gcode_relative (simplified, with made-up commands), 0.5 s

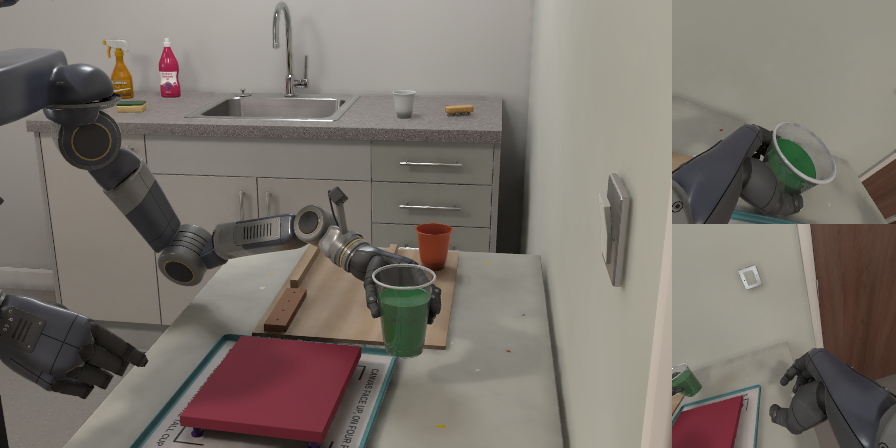R 447 -303 243, 27 74 -62, 94 -35 0, 18, tips 15 24 124, 15 70 125, 7 44 74, -10 40 66, -22 39 59. L 651 142 126, 34 -85 -41, -93 -37 0, 72, tips 14 -7 125, 20 -97 127, 3 -91 125, -13 -90 122, -28 -92 108. Base. Camera 903 -991 646, -28 91 -31, 96 29 -2

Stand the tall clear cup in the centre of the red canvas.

T2 G91 G1 X-69.5 Y-47.0 Z15.4 A-0.2 B0.0 C-5.6 S56.4
